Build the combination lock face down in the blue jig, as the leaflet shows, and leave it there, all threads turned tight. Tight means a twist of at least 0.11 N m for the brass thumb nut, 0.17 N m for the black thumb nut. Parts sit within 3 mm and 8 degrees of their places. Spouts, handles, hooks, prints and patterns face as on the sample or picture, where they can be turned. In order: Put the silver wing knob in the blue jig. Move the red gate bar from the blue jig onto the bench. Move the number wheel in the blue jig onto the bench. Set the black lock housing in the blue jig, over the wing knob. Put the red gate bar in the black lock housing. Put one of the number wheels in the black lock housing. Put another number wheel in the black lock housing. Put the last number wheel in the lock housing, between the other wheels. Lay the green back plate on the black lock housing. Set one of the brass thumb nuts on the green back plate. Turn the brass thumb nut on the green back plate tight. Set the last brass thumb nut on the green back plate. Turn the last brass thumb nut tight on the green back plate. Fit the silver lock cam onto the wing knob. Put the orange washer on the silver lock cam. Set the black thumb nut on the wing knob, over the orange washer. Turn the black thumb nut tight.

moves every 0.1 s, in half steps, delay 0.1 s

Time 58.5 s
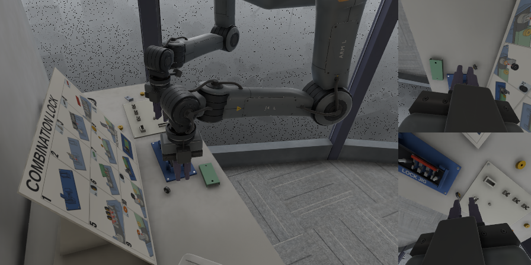C537 R471633446500600501407499536022e527582518 L492629372500600500402500481013e578582393

R516528476500468500500 L536500397500512500500
R508520491500486500500 L536500399500512500500
L533498406498512500500
L525498427498508500500
L516498452498506500500
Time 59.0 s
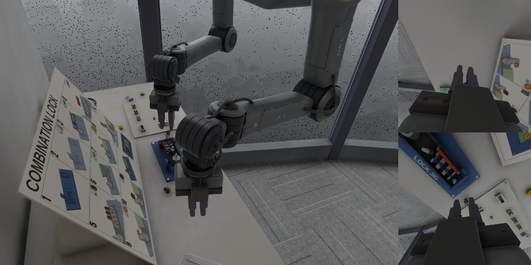C537 R475637442500600500401499513022e525582516 L502629345500600500400500493013e575582398

L506500479
hold
hold
L500500500
R500502500
R498512500500504500500
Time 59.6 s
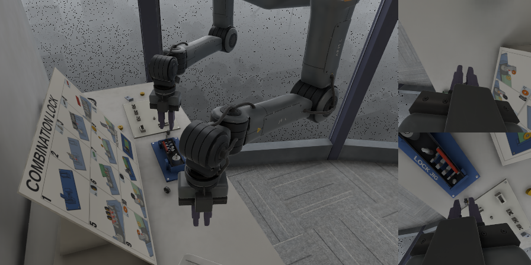C537 R475637442500600500401500514022e525582516 L503629341500600500400500494013e573582397

R496522499500506500500
R496526499500506498500
R498526498500506500500
R500522498500504500500
R500516502
